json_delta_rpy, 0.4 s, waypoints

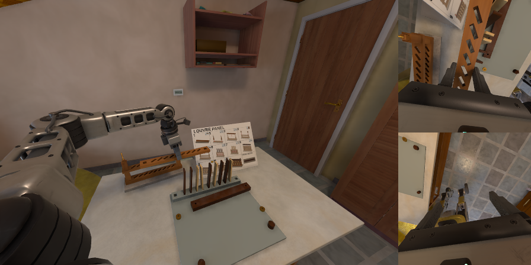R 320 -220 412, 0 0 -100, 0 -100 0, 110. L 449 458 233, 16 -9 -98, -47 -88 0, 38. Base. Head 39 25. Camera 112 58 584, 70 57 -42, 63 -78 0

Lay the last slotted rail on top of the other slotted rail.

{"right": {"position": {"x": 0.0, "y": -0.1, "z": -0.3}}, "left": {"position": {"x": -12.7, "y": 146.7, "z": 20.5}, "rotation": {"roll": 0.6, "pitch": 0.1, "yaw": 2.9}, "grip": 0.27}}
